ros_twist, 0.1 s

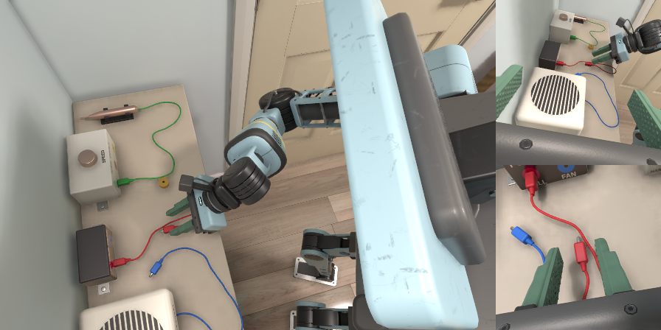R 522 -1 49, 67 30 -68, 41 -91 0, 35. L 451 383 306, 37 -85 -38, -92 -40 0, 110. Base. Camera 387 197 784, 0 -45 -90, -99 -15 8

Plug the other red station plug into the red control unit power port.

right_twist: {linear: {x: 0.025, y: 0.017, z: -0.061}, angular: {x: 0.00, y: 0.00, z: 0.00}}
right_gripper: {position: 0.020}
left_twist: {linear: {x: 0.000, y: 0.000, z: 0.000}, angular: {x: 0.00, y: 0.00, z: 0.00}}
left_gripper: {position: 0.110}
cmd_vel: {linear: {x: 0.000, y: 0.000}, angular: {z: 0.00}}
